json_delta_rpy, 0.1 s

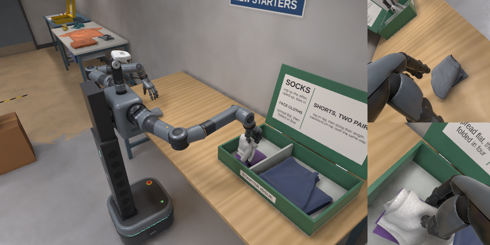R 558 -572 153, -14 0 -99, 99 2 -14, 6, tips 19 41 121, 25 63 125, 6 64 125, -13 57 122. L 346 328 129, 0 0 -100, -20 98 0, 96, tips 17 13 122, 29 -105 124, 6 -107 125, -18 -107 121. Base. Camera -310 -1376 1076, 40 72 -56, 85 -52 -6

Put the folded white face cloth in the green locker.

{"right": {"position": {"x": -0.8, "y": -0.4, "z": -1.2}, "grip": 0.00}}
